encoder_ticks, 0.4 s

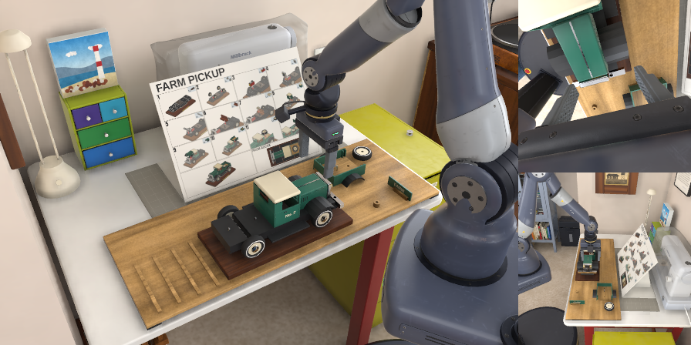R joints 25 30 108 1 43 -79, 388 -149 154, 0 1 -100, 81 -59 0, 83. Torso joints 534. Camera 149 732 822, 31 -73 -61, -92 -39 0
2330,2387,3272,2054,2534,1146,83,534

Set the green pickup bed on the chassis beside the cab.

2476,2477,3194,2053,2521,1000,102,534
